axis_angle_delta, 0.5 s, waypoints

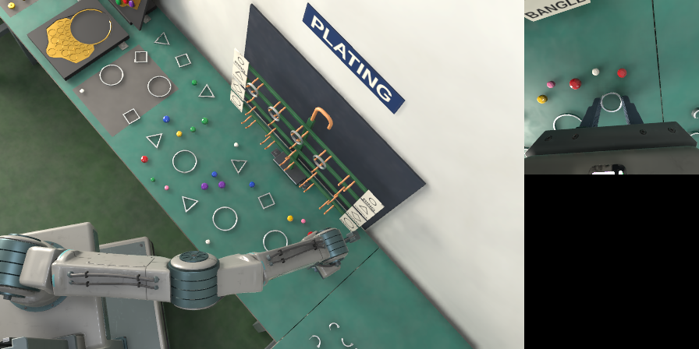R -17 -673 23, 0 -1 -100, -94 -34 0, 39. Base. Camera -181 -359 1485, 28 -15 -95, -21 -97 9

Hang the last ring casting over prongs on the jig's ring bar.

position: 4.4 0.0 10.2; rotation: -0.94 -0.33 0.02 33.0; gripper: 2.7
base: 0.0 0.0 0.0
